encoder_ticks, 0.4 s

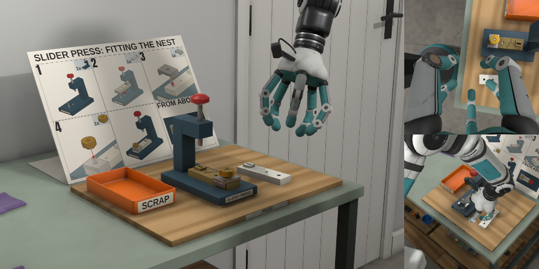R joints 35 36 113 33 48 12, 476 -168 147, 8 44 -90, 31 -86 -40, 71, tips 0 -51 147, 38 -12 147, 23 32 147, -23 32 147, -38 -12 147. Torso joints 748. Base. Camera 120 996 475, 41 -87 -28, -91 -42 -1
2446,2458,3329,2420,2596,2186,71,0,-51,147,38,-12,147,23,32,147,-23,32,147,-38,-12,147,748,0,0,2048

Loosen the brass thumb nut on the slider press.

2331,2444,3343,2270,2492,2519,45,0,-32,146,26,-9,146,17,23,146,-17,23,146,-27,-9,146,748,0,0,2048
